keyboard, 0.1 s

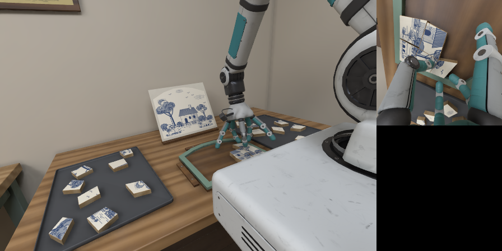R 192 303 617, 14 97 -20, 20 17 97, 45, tips 0 -30 147, 102 -33 138, 19 24 146, -17 25 146, -96 -31 142. Base. Camera 341, -3 34 94, 100 9 0

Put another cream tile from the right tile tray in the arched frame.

> d3 r8 w3 i1 e1 z3 thumb 0 -2 0 index 3 -1 -3 middle 0 2 0 ring -2 1 0 little -1 0 -1
